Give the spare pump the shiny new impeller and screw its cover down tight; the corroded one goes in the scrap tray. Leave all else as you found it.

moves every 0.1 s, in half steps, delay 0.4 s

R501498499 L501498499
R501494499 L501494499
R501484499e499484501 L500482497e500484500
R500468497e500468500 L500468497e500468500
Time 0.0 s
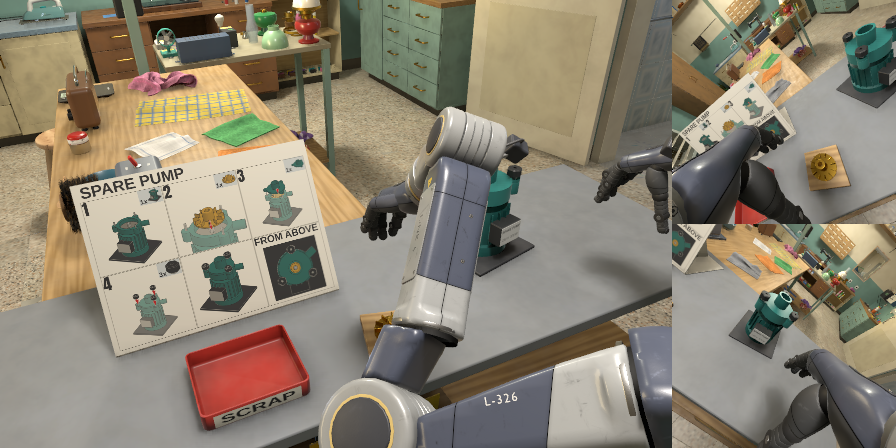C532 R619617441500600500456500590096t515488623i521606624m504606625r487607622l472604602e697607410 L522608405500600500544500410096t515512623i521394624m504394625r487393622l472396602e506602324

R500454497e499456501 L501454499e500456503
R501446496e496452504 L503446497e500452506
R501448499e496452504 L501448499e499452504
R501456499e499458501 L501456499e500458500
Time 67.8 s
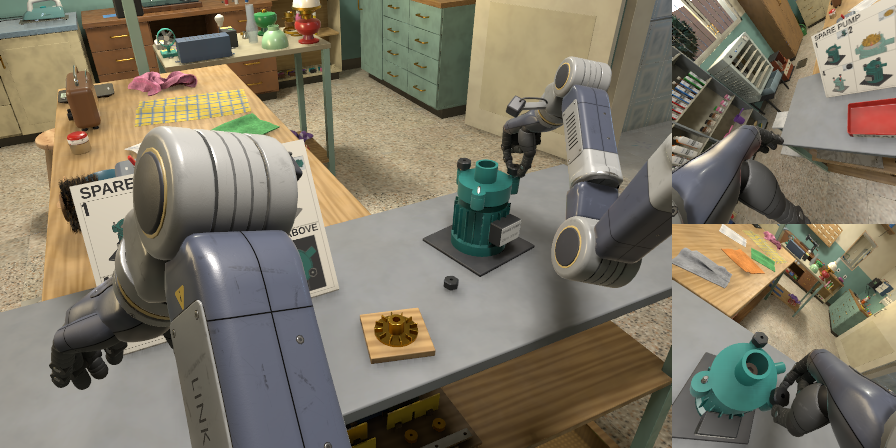C532 R586619490501600500460500592010t514529624i515565625m507545563r490542557l478542551e588610405 L459583326500600500589500455096t515512623i521394624m504394625r487393622l472396602e496578253

R501492499t500506499
hold
Rr500500501
hold
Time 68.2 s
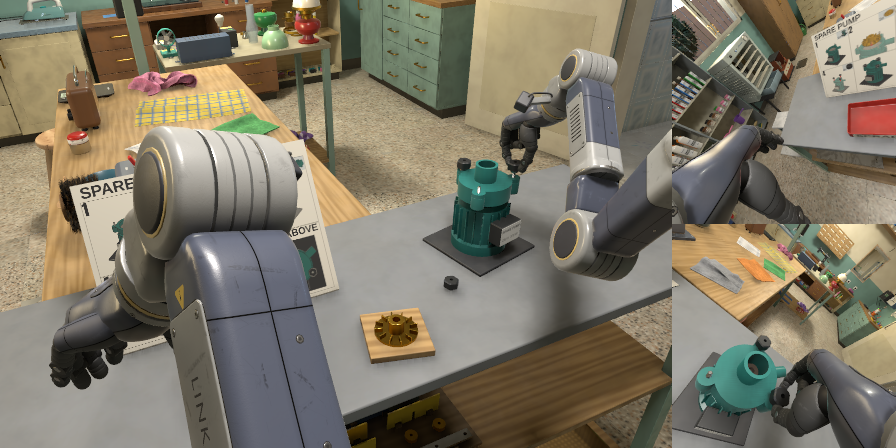C532 R585617490500600500459500591011t513529624i515565625m507545563r490543556l478542551e588609406 L459583326500600500589500455096t515512623i521394624m504394625r487393622l472396602e496578253

hold
R513488504
R529482511
R546508522
R557544527
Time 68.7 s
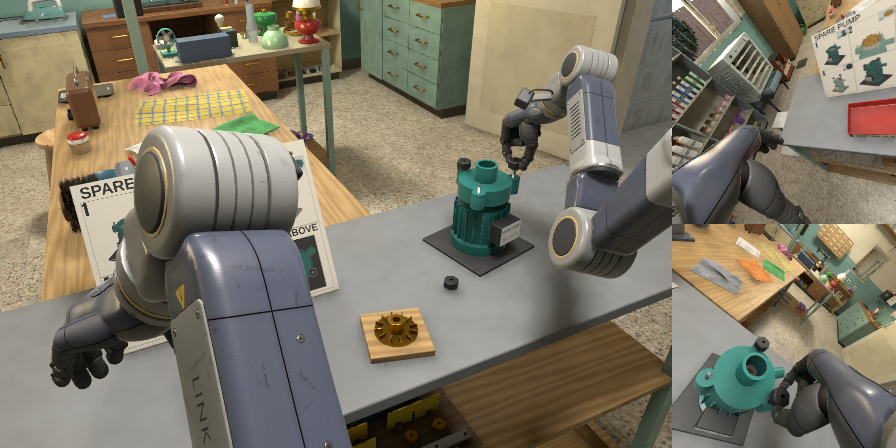C532 R585616490500600500459500591011t513528624i515565625m507545563r490543557l478542551e588609406 L459583326500600500589500455096t515512623i521394624m504394625r487393622l472396602e496578253

R554572524t500507498i501492498
R546586519501502501500t501509497i502491497r500500499
R540592516t501511497i502489497
R536594515t501513496i502488496
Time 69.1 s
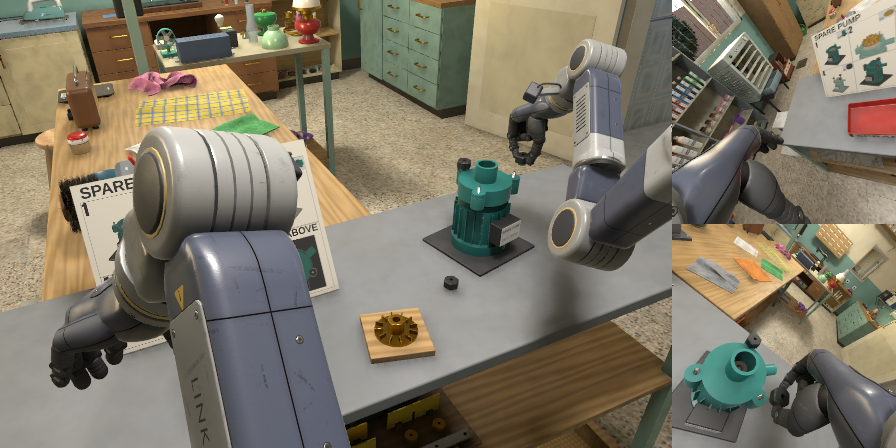C532 R592617493500600500459500591011t513529624i515565625m507545563r490543557l478542551e590607410 L459583326500600500589500455096t515512623i521394624m504394625r487393622l472396602e496578253

R534594516t502514496i502486496
R533592515t502516495i502485495
R526580511t502516496
R519568507
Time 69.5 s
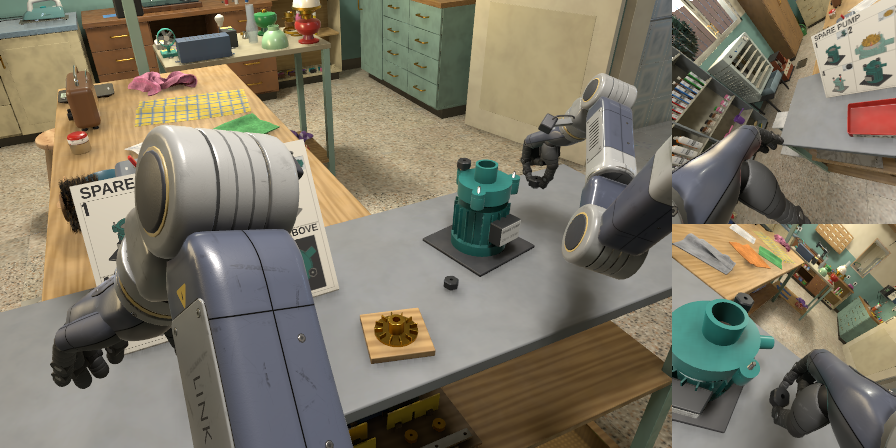C532 R602636498500600500459500591011t513529624i516565625m507545563r490543556l478542551e594610407 L459583326500600500589500455096t515512623i521394624m504394625r487393622l472396602e496578253

R509546503t502515496
R503528500t502512497i502488497
R500512497501498499500t501504499i501496499
R500502497500496500500t500499500i500501500
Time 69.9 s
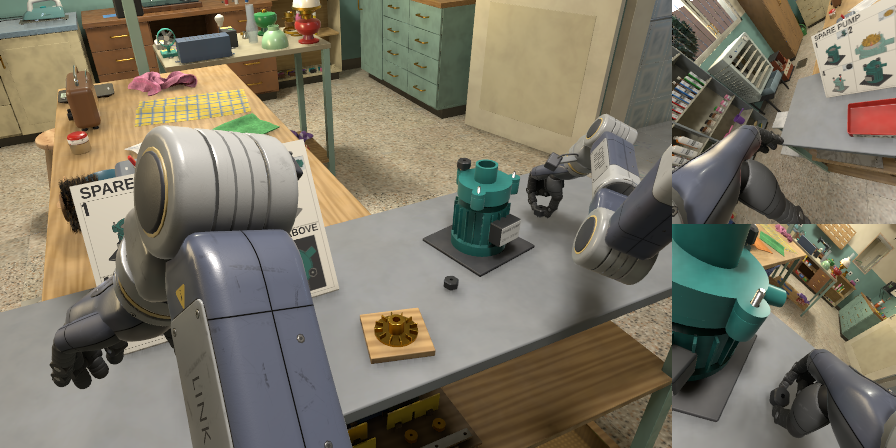C532 R608655501499600500459500591010t512529624i516564625m507545563r490543556l478542551e597611406 L459583326500600500589500455096t515512623i521394624m504394625r487393622l472396602e496578253

Rt500498500i500502500
Rt500497500i500503500
Rt500496500i500504500
Rt501494500i499506500m500499505r500498503l500498504
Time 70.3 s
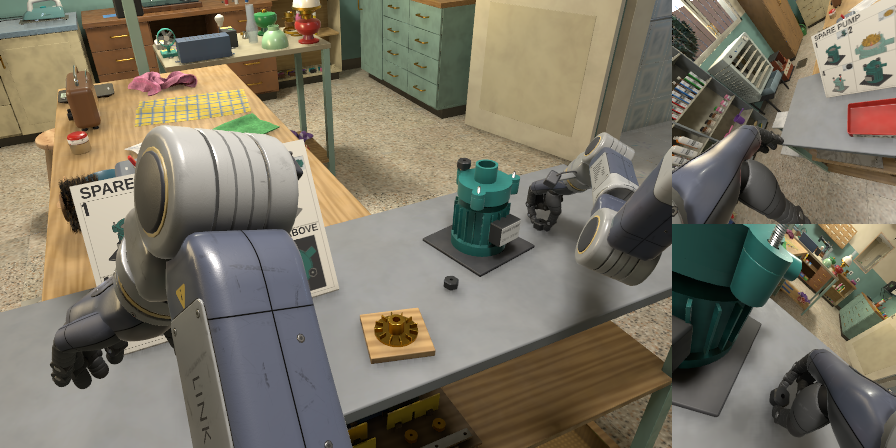C532 R609661501500600500459500591011t512529624i516565625m507545563r490543556l478542551e597611406 L459583326500600500589500455096t515512623i521394624m504394625r487393622l472396602e496578253

Rt502495500i499504500m500498507r500497504l500499503
Ri499503500m499499509r500498505l501498506
R501496499t502498500m499500506r500498504l500500503
R501480499m499501504r500500505l500500503
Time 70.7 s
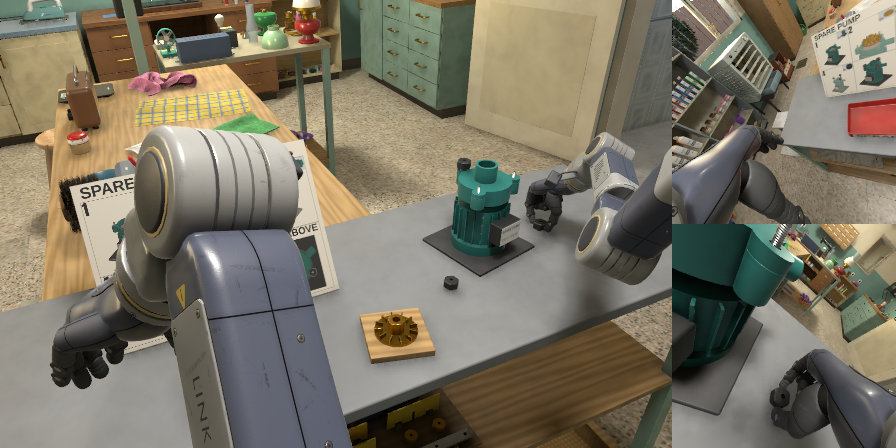C532 R608661501500600500458500591017t512525624i516569625m507545563r490543556l478542551e597611407 L459583326500600500589500455096t515512623i521394624m504394625r487393622l472396602e496578253

R497460500500502500500r500500504l500500502
R484436499500512500500
R469418498500520500500m500500501r500500502
R459410497500526500500l500500501
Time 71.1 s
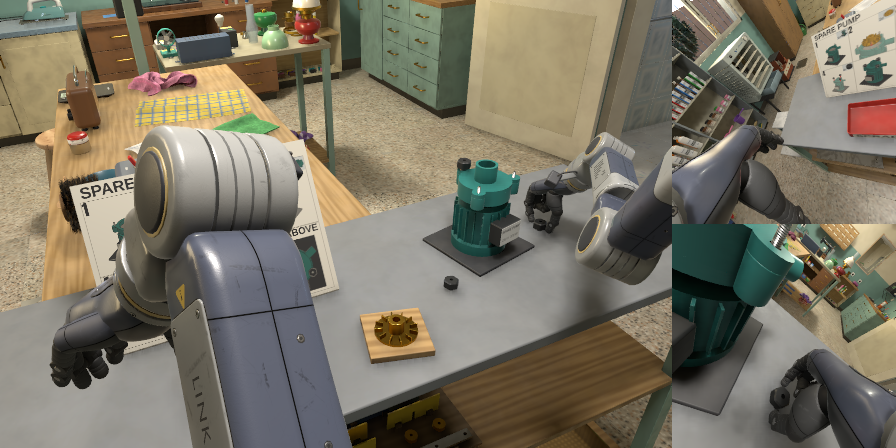C532 R608660501500600500458500591022t514521624i515573625m506543572r490540562l478540556e597611407 L459583326500600500589500455096t515512623i521394624m504394625r487393622l472396602e496578253

R456410497500528500500
R453410497500530500500
R452412498500530500500
R452420498499532501500l501499501
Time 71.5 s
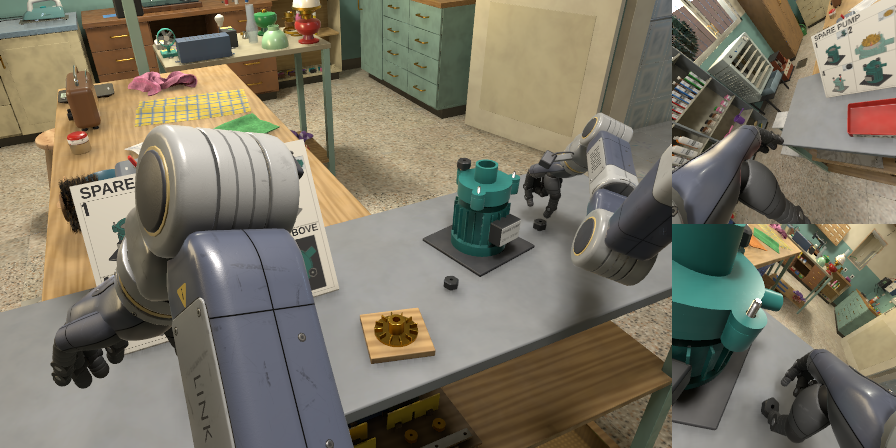C532 R604646501500600500468500595023t515520624i515573625m506543574r490540566l478540558e594611405 L459583326500600500589500455096t515512623i521394624m504394625r487393622l472396602e496578253

R449426498499532501500
R449438498500534500500
R449450498500534500500
R449462498500534500500
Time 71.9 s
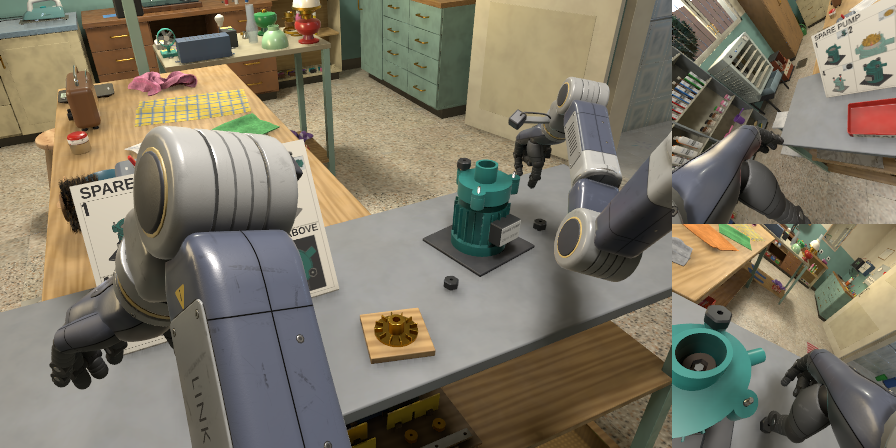C532 R593626501500600501490499599023t515520624i515573625m506543574r490540566l478540559e587608407 L459583326500600500589500455096t515512623i521394624m504394625r487393622l472396602e496578253

R449472498500532500500
R449484498499532501500
R448492500499534501500
R449502498500534500500
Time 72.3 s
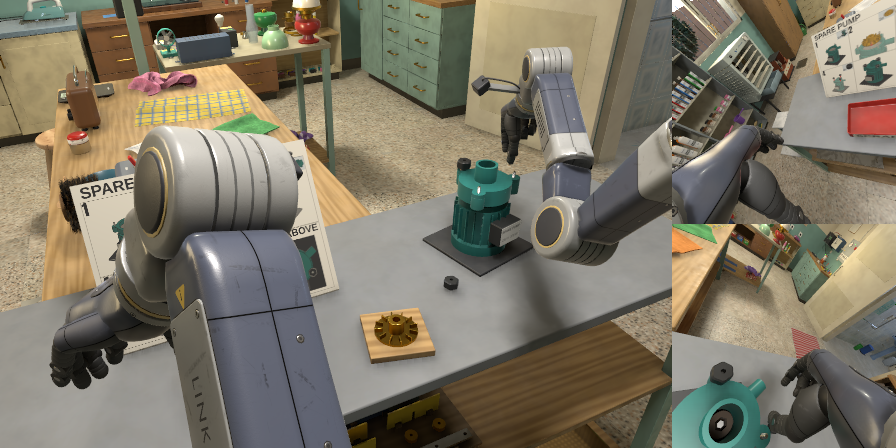C532 R583615501500600500512500599023t515520624i515573625m506543574r490540566l479539560e581605409 L459583326500600500589500455096t515512623i521394624m504394625r487393622l472396602e496578253

R452508498501530499500
R462510497500524500500
R474510498500518500500
R487506499
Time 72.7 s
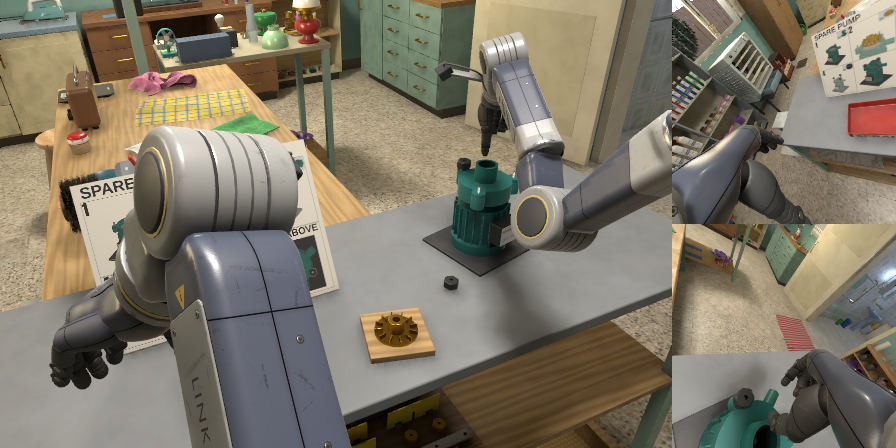C532 R570611501499600500540500592023t515520624i515573625m506543574r490540566l479539560e572599410 L459583326500600500589500455096t515512623i521394624m504394625r487393622l472396602e496578253

hold
hold
R504514498499500501500
R503526500499502501500t500503500i500497500
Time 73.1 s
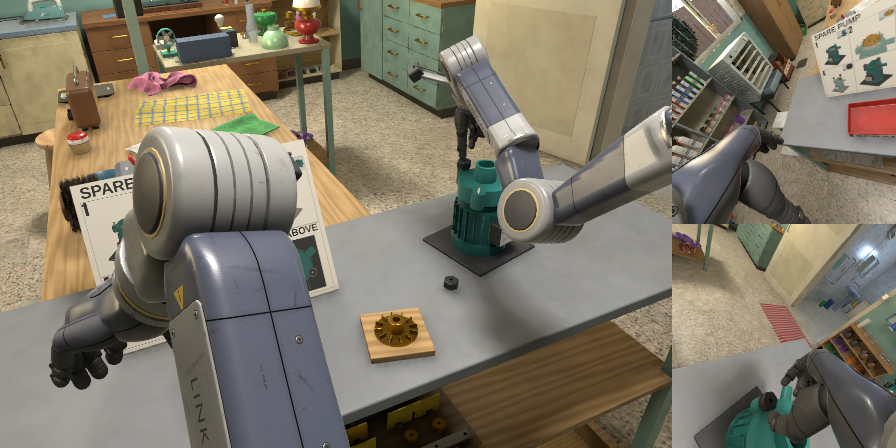C532 R563614501500600500554499584023t515520624i515573625m506543574r490540566l479539560e569597410 L459583326500600500589500455096t515512623i521394624m504394625r487393622l472396602e496578253

R503528500499502501500t500511500i500489500
R504522498
R503514497t500510500i500490500
R501504499t500502499i500498499r500500499l500500499
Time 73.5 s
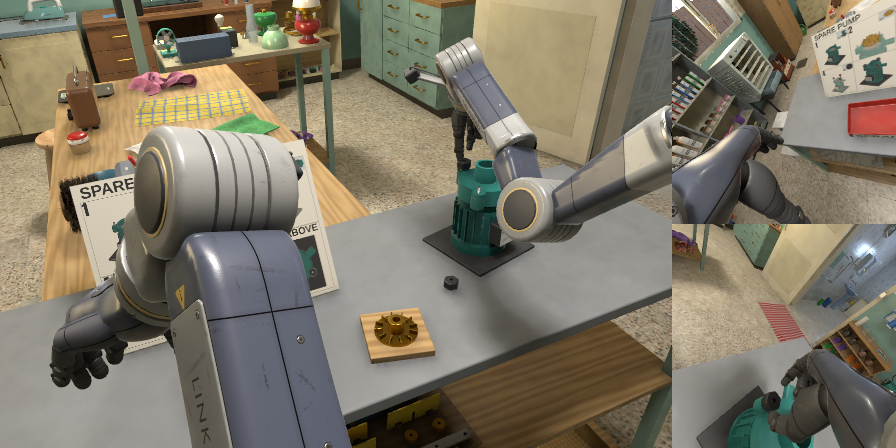C532 R562616501500600500555500584023t515520624i515573625m506543574r490540566l479539560e569597410 L459583326500600500589500455096t515512623i521394624m504394625r487393622l472396602e496578253

Rt501508497i501492497m500500498r500500497l500500498
Rt502514496i503486495m500500497l501500497
Rt502514496r500500497
Rt502516496i502485496m500500497r500500497l501501497
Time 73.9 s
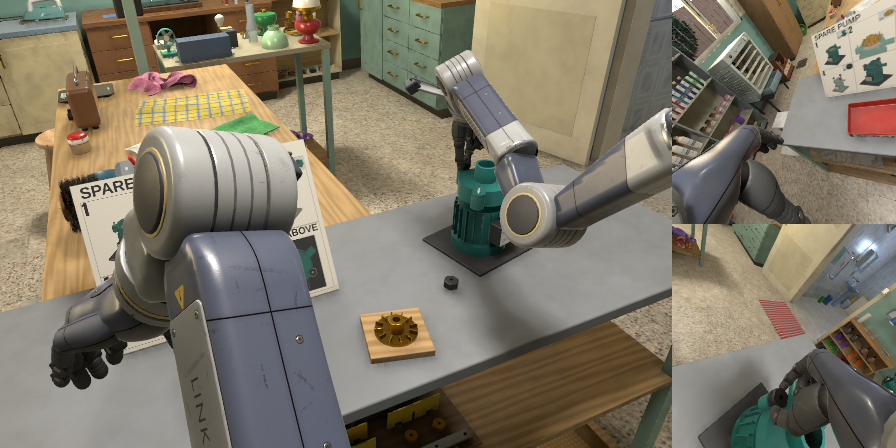C532 R562620501499600500555500583011t515528625i515565626m506543574r490540566l479539560e570598409 L459583326500600500589500455096t515512623i521394624m504394625r487393622l472396602e496578253

R501500499500476500500m500500497r500500497e503508491
R500500500500432500500t501515496m500500497r500500497l500500498
R501500499500400500500i502485495m500500497r500500497l500500498
R503500500501390501500
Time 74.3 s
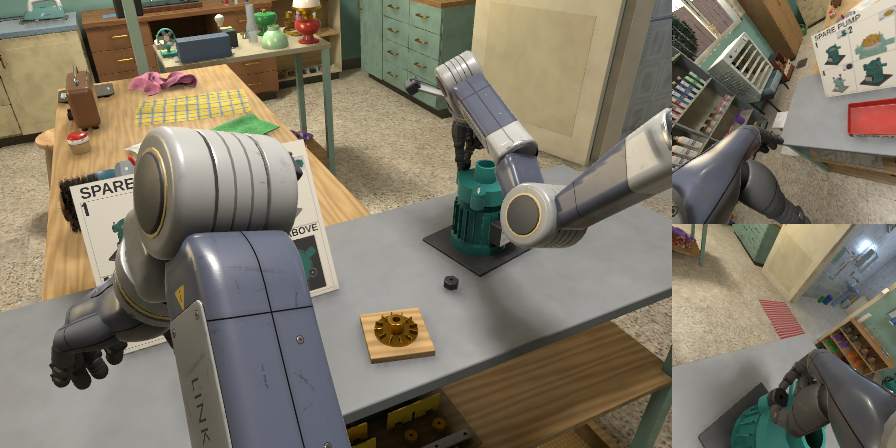C532 R563620501499600500555501583010t515529624i516564625m506543571r490540562l479539556e570598409 L459583326500600500589500455096t515512623i521394624m504394625r487393622l472396602e496578253

R503500500501388501500m500500497r500501497l500501498
R503500500501388501500
R501500499501388501500m500500497l500501498
R501500499501388501500
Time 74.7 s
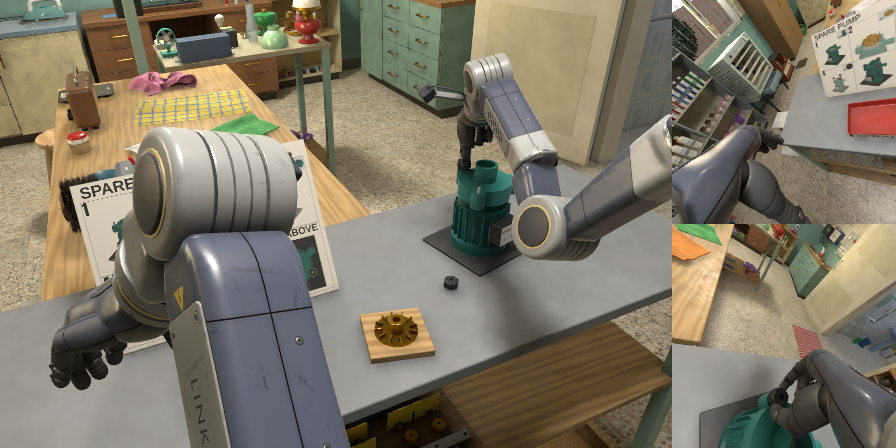C532 R563620501500600499495501600010t516529624i515564625m506544567r491540559l479540554e576603407 L459583326500600500589500455096t515512623i521394624m504394625r487393622l472396602e496578253

R503500500501388501500m500501498r499501499l500501499
R503500500500390503500
R503500500499396501500
R503500500500408500500t499515495r500502499
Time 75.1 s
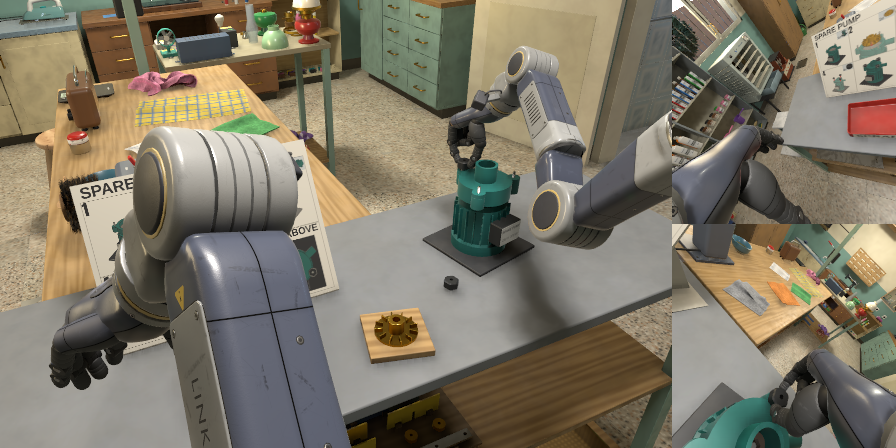C532 R562620501500600500422501563010t516529624i515564625m506544564r491541557l479541552e583600418 L459583326500600500589500455096t515512623i521394624m504394625r487393622l472396602e496578253

R503500500501420501500t499514496i502487496r500501500
R504500498501446501500t499506499i501494499
R504500498500482500500t500499500i500501500r500499500
R501500499500522500500t500498500i500501500r500499500
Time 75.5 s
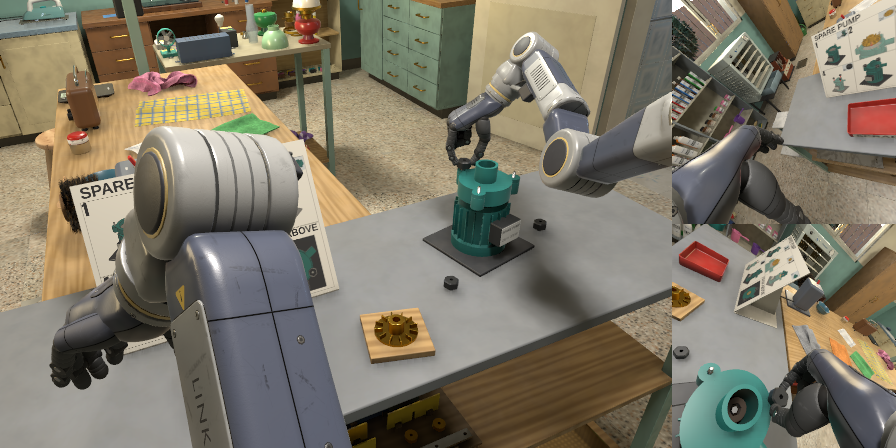C532 R562620501500600499400500491010t516529624i515564625m506545563r490542556l478541551e590585434 L459583326500600500589500455096t515512623i521394624m504394625r487393622l472396602e496578253

R501498499500558500500t500496500i500502500
R503496497499580499500e470574441
R503494497499594499500
R500494497500604500500
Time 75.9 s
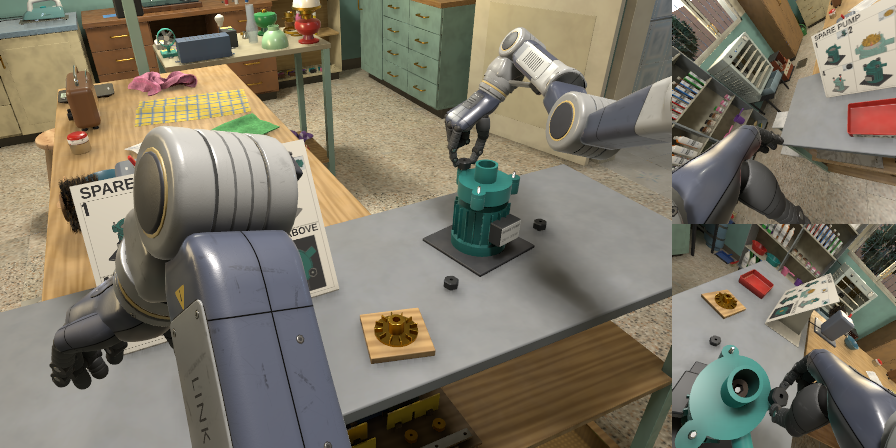C532 R562620501499600500403499475012t516528624i515567625m506545563r490542556l478541551e592580437 L459583326500600500589500455096t515512623i521394624m504394625r487393622l472396602e496578253

R500496497500608500500m500500501r500500501
R500494497500608500500t499499500i500501500m500499505r500498503l501498503
R500494497500608500500m500500506r500499506l500498505
R500496497499610499500
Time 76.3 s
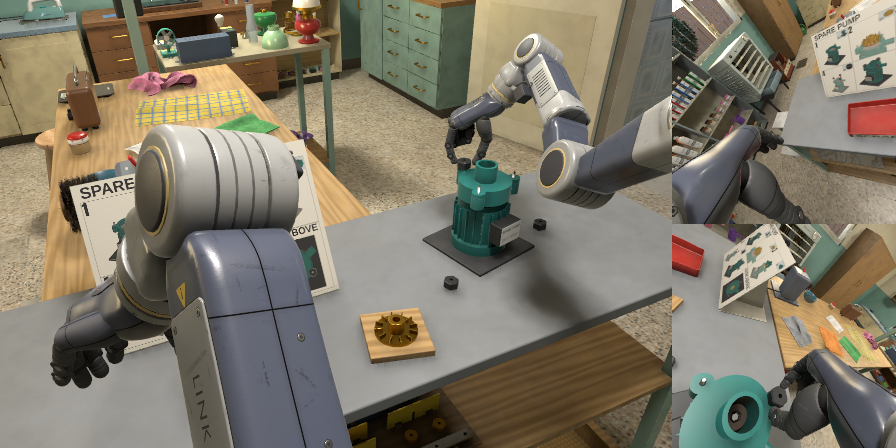C532 R563619501499600499409500542016t516525624i515568625m506545563r490541556l478541551e586596423 L459583326500600500589500455096t515512623i521394624m504394625r487393622l472396602e496578253

R500500500499610499500m500501504l500500503
R500500500500610500500m500500502r500501503l501500503
R500500500499610499500m500500502r500500502l501499502
R499502499499610499500m500500502r500500502l500500502
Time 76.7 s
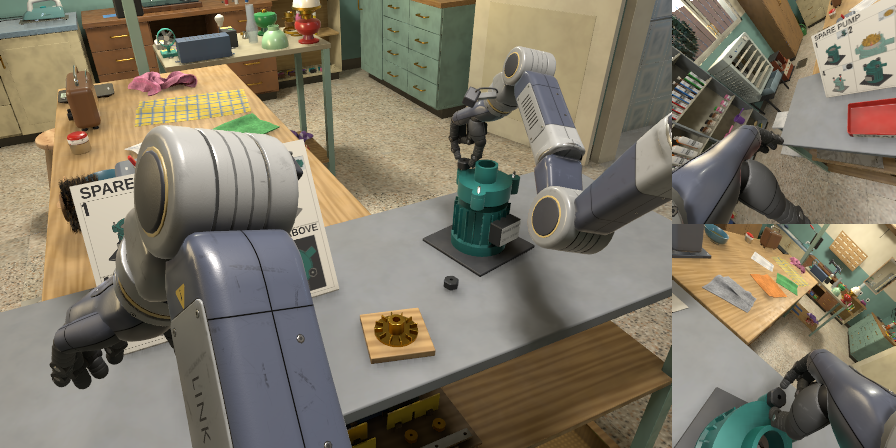C532 R563618501499600499469501595017t516524624i515569625m506544568r490540561l478539555e579603410 L459583326500600500589500455096t515512623i521394624m504394625r487393622l472396602e496578253

R499502499500608497500m500500502r500500502l500500502
R500502500498608496500t500503500i500496500m500499504r500500502
R500500500497602497500t500509500i500495500
R503500500499592499500i500495500m500500502
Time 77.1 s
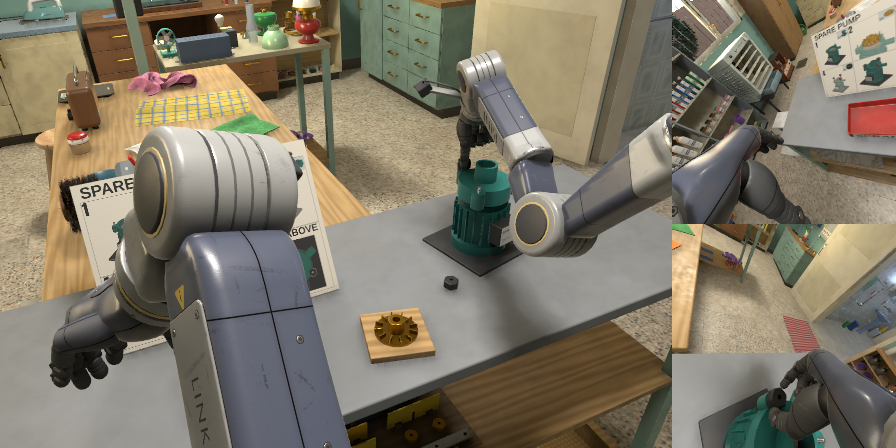C532 R563619501498600499549502587017t515524624i515569625m506544571r490540564l479539558e571599409 L459583326500600500589500455096t515512623i521394624m504394625r487393622l472396602e496578253

R503500500500570500500t500499500i500499499
R504498498500536500500t501503499i501493498m500500499r500500499l500500499
R503500497500492500500t503510497i502487496m500500497r500500497l500500497
R501498499500446500500t502517495i502484495l501500497
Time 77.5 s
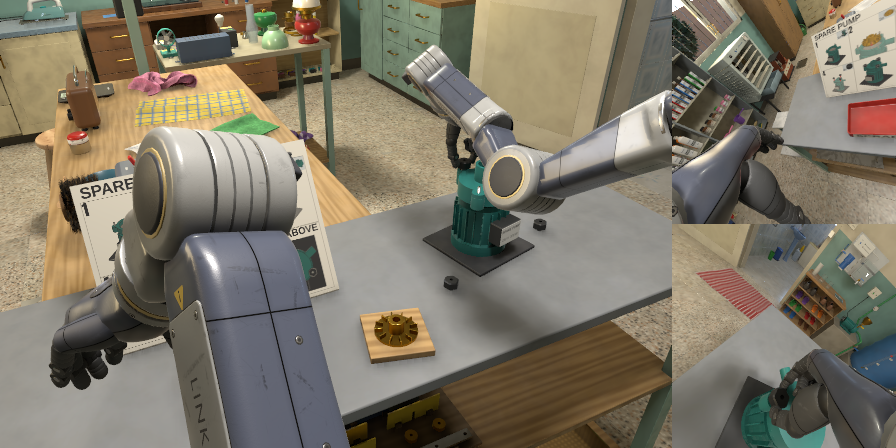C532 R562620501499600500595501530011t515528624i515567626m506543574r490540566l479539560e564583420 L459583326500600500589500455096t515512623i521394624m504394625r487393622l472396602e496578253

R500498497500418500500t502517495i502486496m500500497r500500497
R500498497500402500500i502485496m500500497r500500497l501501497
R501498499501394501500m500500497
R503498497501390501500m500500497r500500497
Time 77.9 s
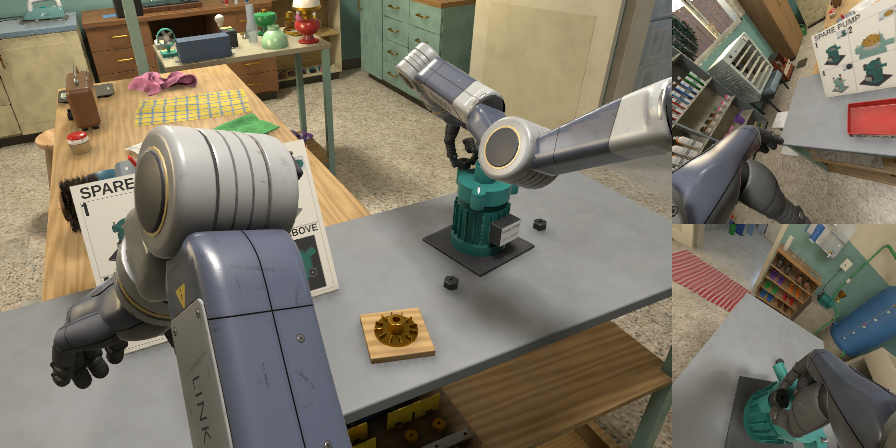C532 R563620501499600500597501525011t515528624i515564625m507543572r490540564l478539558e563580422 L459583326500600500589500455096t515512623i521394624m504394625r487393622l472396602e496578253

R503498497503388500500m500500497r500500497l500500498
R503498497501388499500
R503498500500390500500i503484495m500500497r500501497l500500498
R503498500500390500500
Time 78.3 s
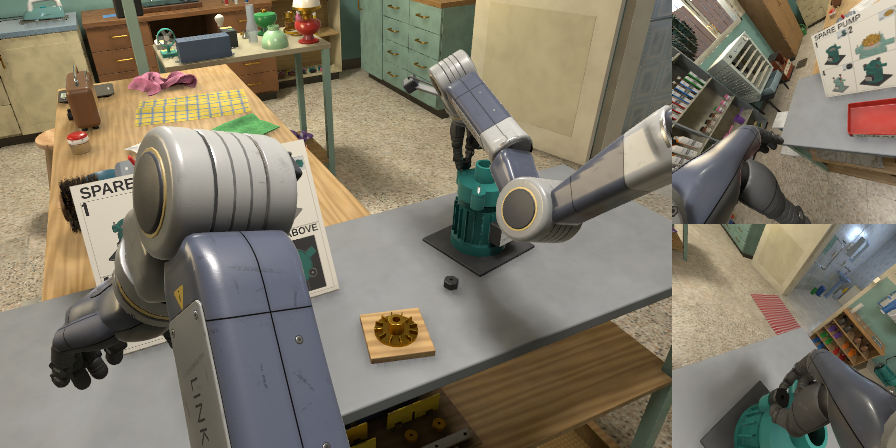C532 R562620501499600499545501589010t516529624i515564625m507544569r490540561l479540555e571600408 L459583326500600500589499455096t515512623i521394624m504394625r487393622l472396602e496578253

R504498498501390501500m500500497l500501498
R503500500500388503500e525470560
R503500500499388501500t499515496m500501498r499501499
R503498500499388501500
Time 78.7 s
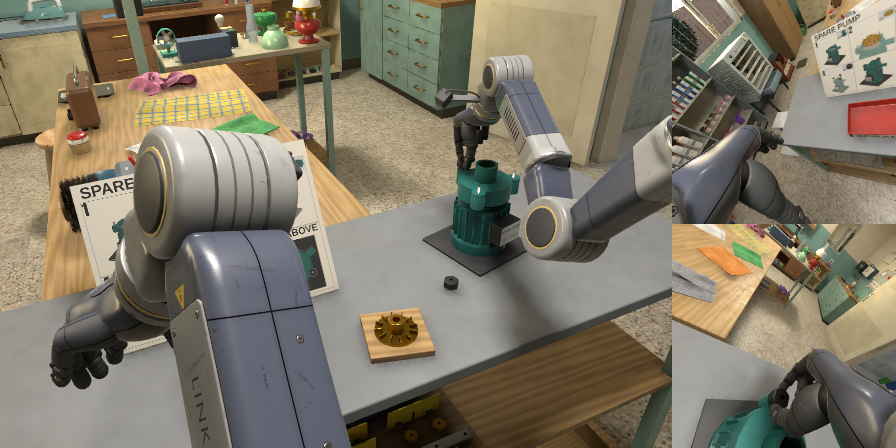C532 R562620501501600499465501594010t517529624i516564625m507544565r490541557l479540552e579604410 L459583326500600500589500455096t515512623i521394624m504394625r487393622l472396602e496578253

R503498500499390501500
R504498498499402501500
R504498498500414500500
R506498500500430500500t499511497i501490497r500501500
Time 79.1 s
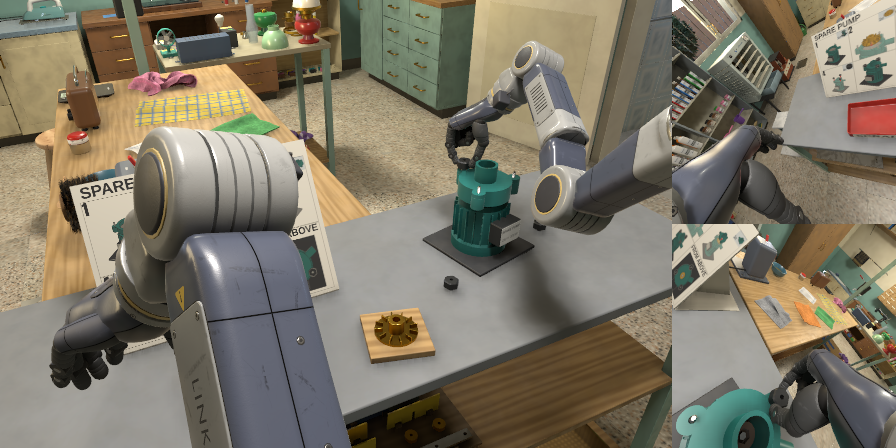C532 R562620501500600500407500536011t517528624i516564625m507544563r490542556l478541551e586595424 L459583326500600500589500455096t515512623i521394624m504394625r487393622l472396602e496578253

R506498500499462501500t500502499i500498499r500501500
R504498498499500499500t500499500i500501500r500499500
R504498498499542499500t499497500i500502500r500499500
R504496498497570500500t499496500i500502500
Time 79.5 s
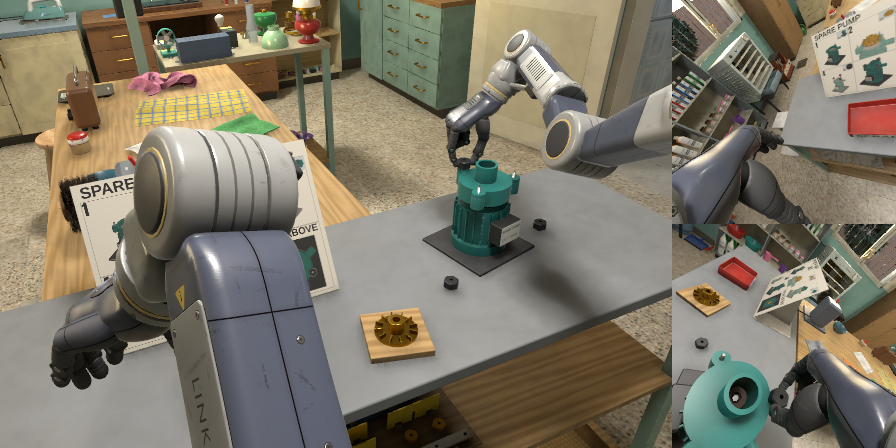C532 R562620501499600500404499473011t517528624i516564625m507545563r490542556l478541551e592580437 L459583326500600500589500455096t515512623i521394624m504394625r487393622l472396602e496578253

R503494497497586500500i500502500
R501494496499598499500e463568429
R501494496500606500500
R500492497500610500500i500501500m500499503r500499502l500499501
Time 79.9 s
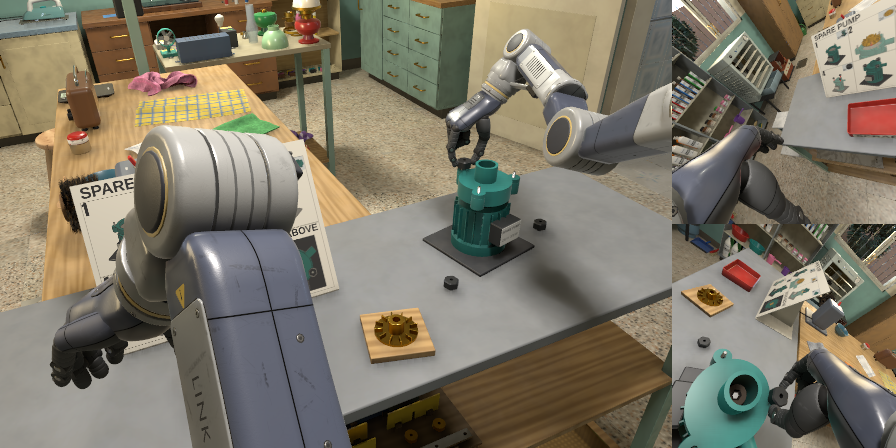C532 R563620501499600500400499496015t517526624i516567625m507545563r490541556l478541551e590586433 L459583326500600500589499455096t515512623i521394624m504394625r487393622l472396602e496578253

R501494499499610499500t499500500m500499507r500499504l500499503
R501496499499610499500m500498507l500499506
R500498497500610500500t499499501m500500506
R499498499500608500500m500500504r500500502l501499504
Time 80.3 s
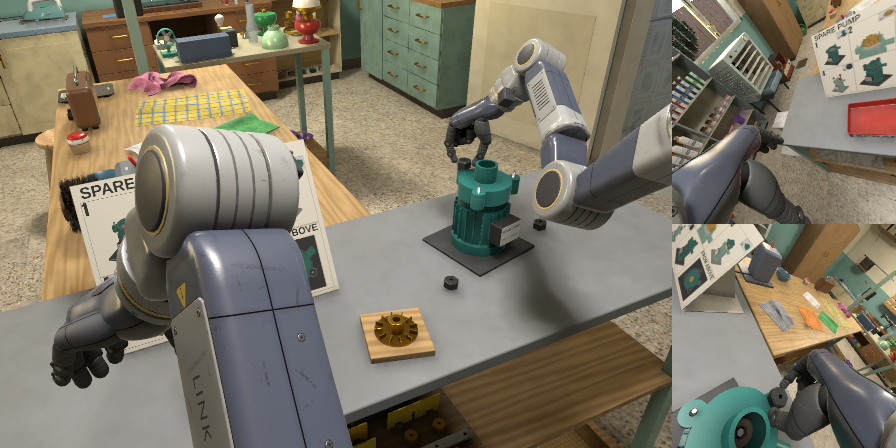C532 R563619501499600499426500567017t517524624i516568625m507544563r490541557l478541551e583600417 L459583326500600500589500455096t515512623i521394624m504394625r487393622l472396602e496578253

R500500500499608499500t499500500m499501504r500500502l501499503
R500502500499610499500i499500500r500500502l500500502
R500502500500610497500r500500502l500500502
R500500500497610497500m500500501r500500502
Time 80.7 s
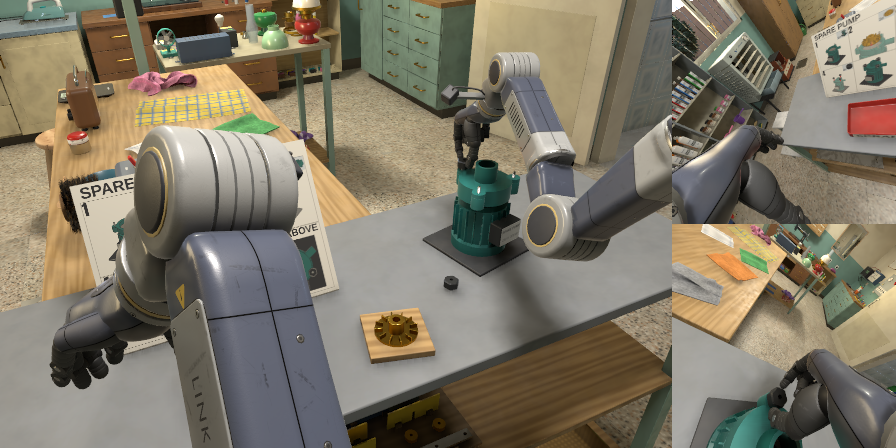C532 R563619501498600499499501600017t516524625i516569625m507543571r490540561l478540557e576603407 L459583326500600500589500455096t515512623i521394624m504394625r487393622l472396602e496578253

R501500499497606497500t500504500i500495500r500500503
R503500500497598497500t500509500
R503500500499584499500t500504500i500494500
R504498498500550500500t500499500i500498500
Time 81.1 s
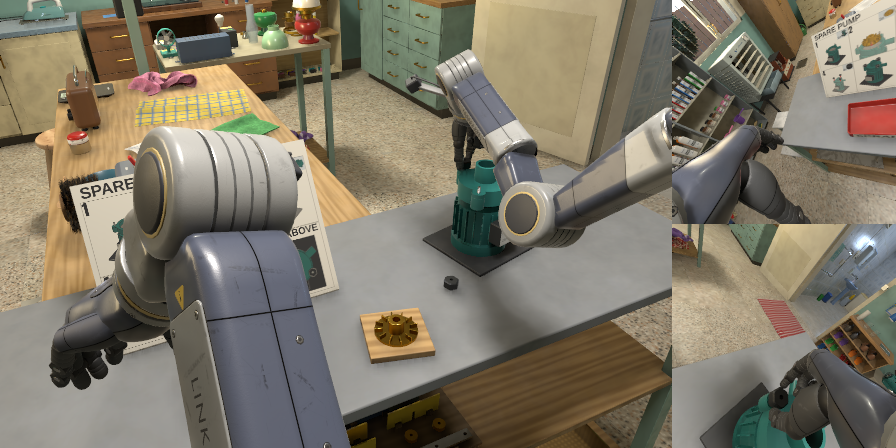C532 R562620501498600500573502569017t515524624i515570625m506543574r490540564l478539559e567594412 L459583326500600500589500455096t515512623i521394624m504394625r487393622l472396602e496578253

R503498497500518500500t502505499i501492498m500500499l501500499
Rt503513497i502487496m500500497r500500497l501500497
Rt502518495i502484495
R501498499500494500500t502517495i502484495m500500497r500500497
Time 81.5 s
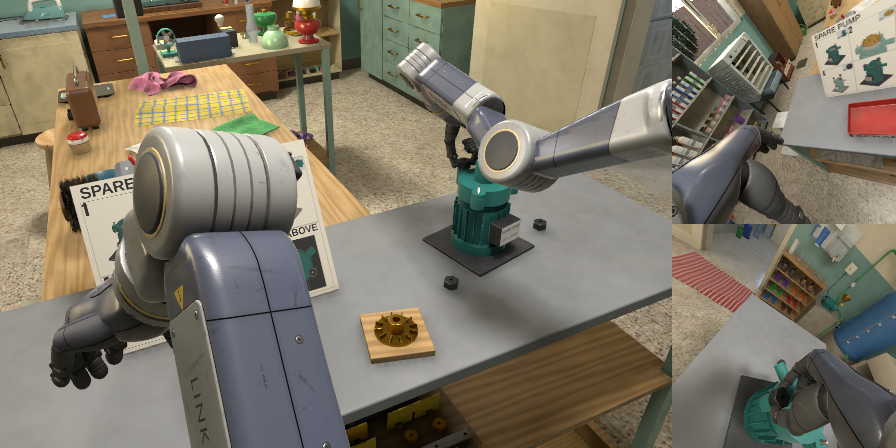C532 R563620501499600500599501517012t514527625i515566626m506543574r490540566l478539560e563579423 L459583326500600500589500455096t515512623i521394624m504394625r487393622l472396602e496578253

R501498499500462500500t502518495i502483495m500500497r500500497l501500497
R501496499501430501500m500500497
R503498497501408501500t502517495m500500497r500500497
R503498497503396500500i503483494m500500497r500500497l500500498
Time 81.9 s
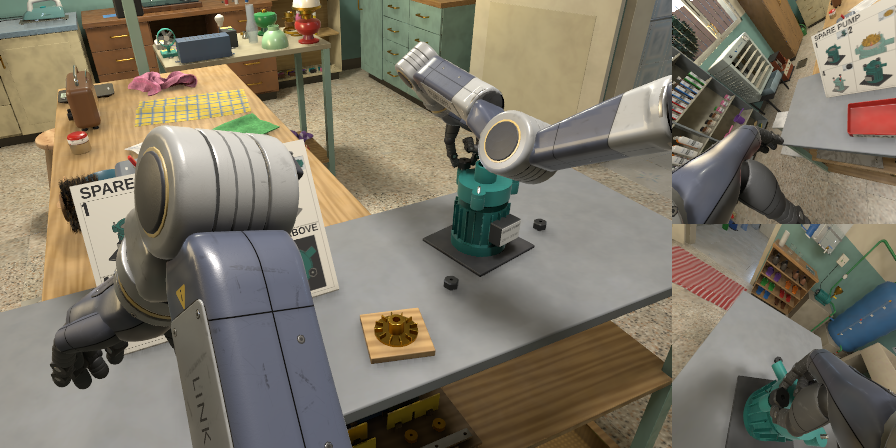C532 R562620501499600499599501517010t515529624i515564625m506543571r490540563l479539557e563579423 L459583326500600500589500455096t515512623i521394624m504394625r487393622l472396602e496578253

R501498499501390499500
R501498499501390499500m500500497r500501497l500501498
R501498499501390501500
R501498499501390501500
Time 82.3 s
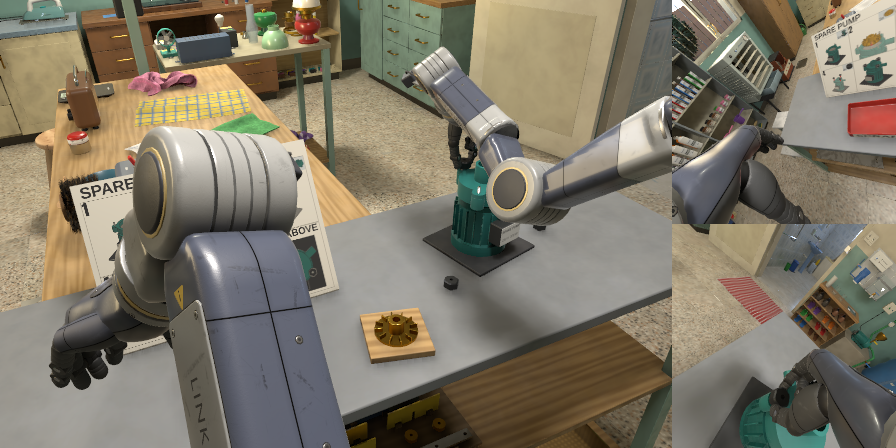C532 R563620501499600499569501573010t516529624i515564626m506544567r490540560l479539554e568595411 L459583326500600500589499455096t515512623i521394624m504394625r487393622l472396602e496578253

R503498500501388501500t500517495m500501498r499501499l500501499
R503498500501388501500
R503498500500390500500
R503498500500390500500r500502499l500501499
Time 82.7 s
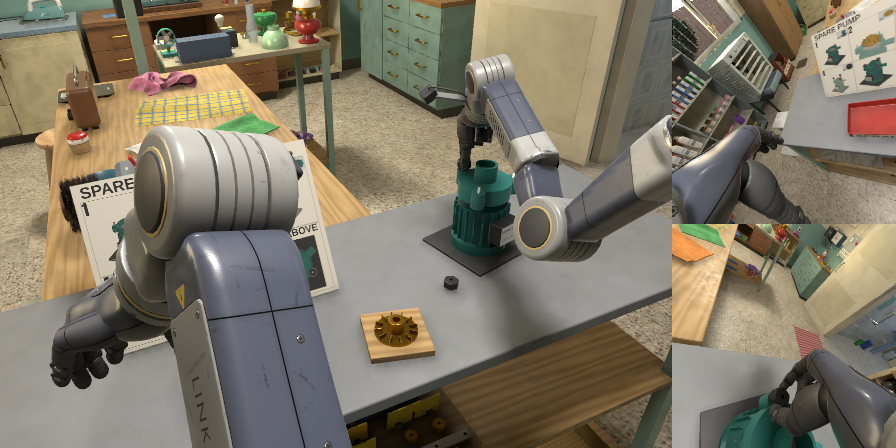C532 R562620501499600499503501600010t516529624i515564625m506544565r490541557l479540552e574603407 L459583326500600500589500455096t515512623i521394624m504394625r487393622l472396602e496578253

R503498500501388501500e524446576
R503498500500388503500
R503498500499396501500
R504498498500410500500
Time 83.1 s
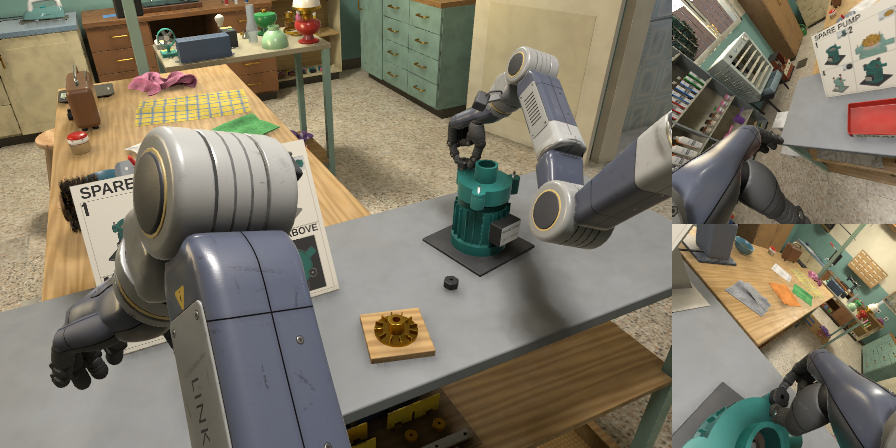C532 R562620501500600499429501570010t516529624i515564625m506545563r490541557l478541552e582602414 L459583326500600500589500455096t515512623i521394624m504394625r487393622l472396602e496578253

R503498500500420500500t498514496i502486496
R504498498499448501500t499506499i501494499
R504498498499484501500t500499500i500501500
R504496498499526499500t500498500i500501500
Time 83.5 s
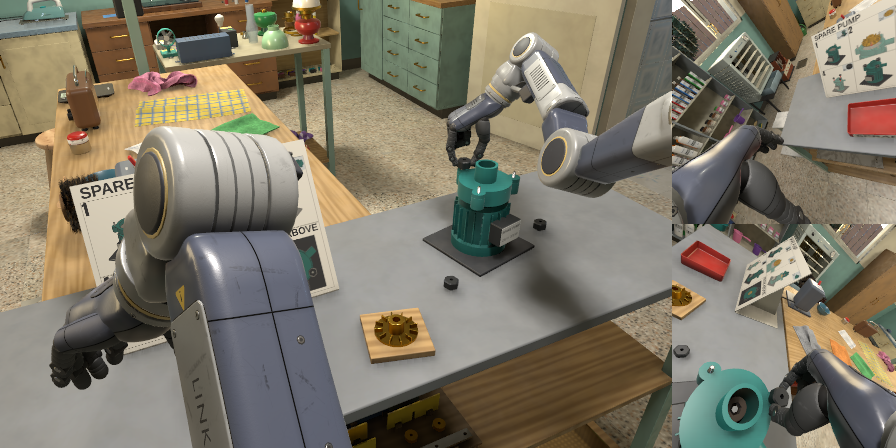C532 R562620501500600500400500491010t517529624i515564625m506545563r490543556l478542551e590585433 L459583326500600500589500455096t515512623i521394624m504394625r487393622l472396602e496578253

R503496497499560499500t499496500i500502500
R501496496499580499500t499496500i500502500
R503494497499594499500i500502499
R503494497500604500500t500498500
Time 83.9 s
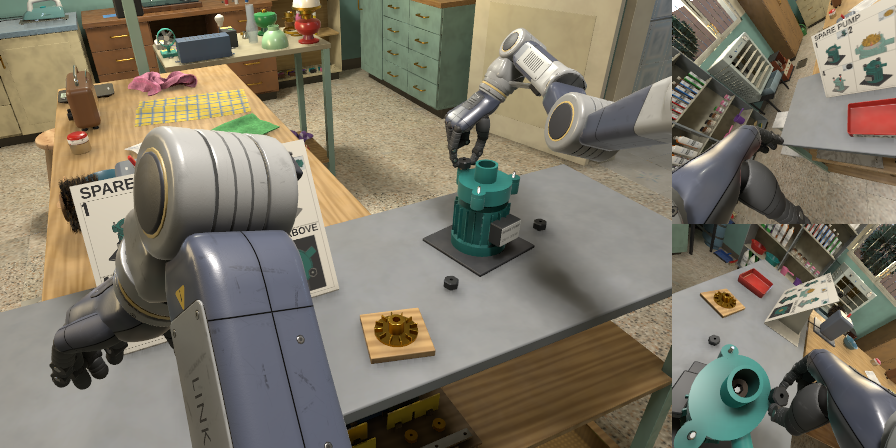C532 R562620501499600500403499477013t518528625i515567626m506545563r490543556l478542551e591580437 L459583326500600500589500455096t515512623i521394624m504394625r487393622l472396602e496578253

R501494496499608501500t499499500m500499503r500498502l500499502e462556424
R500494497499610501500i500501500m500500506r500499504l500499503
R500494497499610499500m500500506r500497504l501497504
R500496497499610499500t499500500m500500506r500499506l501499505
